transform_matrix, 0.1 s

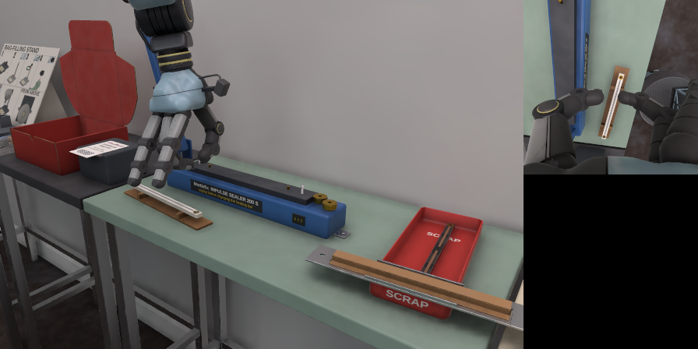R 486 -403 113, 2 -16 -99, -99 13 -4, 21, tips 0 -23 158, 30 125 157, 0 21 161, -30 124 157. Base. Camera -168 -847 382, 85 40 -35, 43 -90 0
matrix: -0.138 -0.990 0.020 0.486 -0.978 0.133 -0.163 -0.403 0.159 -0.042 -0.986 0.113; gripper: 0.021; thumb: 0.000 -0.023 0.158; index: 0.030 0.125 0.157; middle: 0.000 0.021 0.161; ring: -0.030 0.124 0.157
base: 0.000 0.000 0.000

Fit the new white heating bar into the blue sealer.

matrix: -0.271 -0.963 -0.018 0.484 -0.958 0.271 -0.093 -0.364 0.094 -0.008 -0.996 0.094; middle: 0.000 0.022 0.160
